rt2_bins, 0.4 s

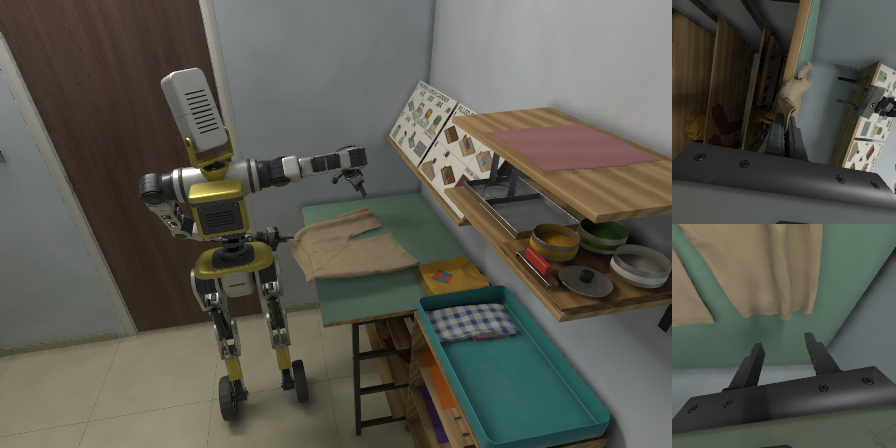R 329 -619 951, 10 -41 -91, 97 25 0, 57. L 263 -247 792, 19 -95 -24, -1 -25 97, 3. Base. Camera -1302 -157 1826, 83 -17 -53, -23 -97 -5

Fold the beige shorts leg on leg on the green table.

0 157 119 100 120 125 114 128 128 128 128 128 128 128 244 128 128 128
